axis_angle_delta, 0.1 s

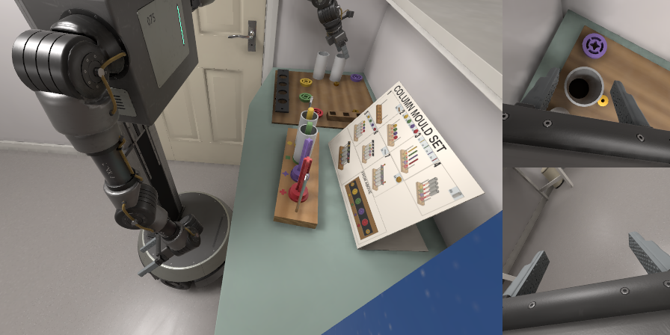R 16 -327 587, -71 -60 -37, -47 79 -39, 110. L 671 647 1005, 54 20 -82, 34 -94 0, 71. Base. Camera 447 -599 1487, -11 66 -74, 98 18 2

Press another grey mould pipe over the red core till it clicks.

right position: 0.0 0.0 0.0
left position: 0.2 0.0 -2.2
base: 0.0 0.0 0.0
